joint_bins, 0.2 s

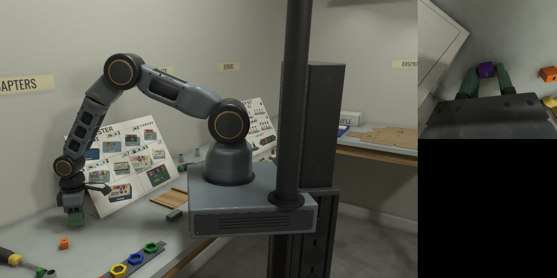R joints 9 58 93 0 29 -21, 536 -71 22, 0 0 -100, -21 98 0, 37. Torso joints 584. Base. Camera 184 841 540, -8 -96 -28, -100 8 -1

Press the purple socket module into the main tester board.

128 128 128 128 128 128 5 128 128 128 128
